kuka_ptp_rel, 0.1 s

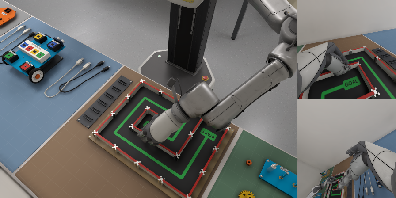R joints 33 50 15 106 -93 68 -109, 597 -245 342, 15 97 -19, 98 -17 -10, 104, tips 9 -10 133, 25 112 135, 7 113 135, -11 113 131. L joints 66 70 -81 80 -62 21 -167, 733 269 42, 6 -52 -85, -100 2 -8, 0, tips 17 -43 134, 18 -58 135, 7 -49 68, -11 -47 60. Torso joints 595. Base. Camera 995 495 739, -45 -34 -82, -58 82 -2

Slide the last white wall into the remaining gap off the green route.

L: PTP_REL {A1 -0.49, A2 -0.12, A3 0.30, A4 -0.22, A5 0.21, A6 -0.05, A7 -0.53}
L: SET_thumb({thumb_x 0.0, thumb_y 0.0, thumb_z -1.0})
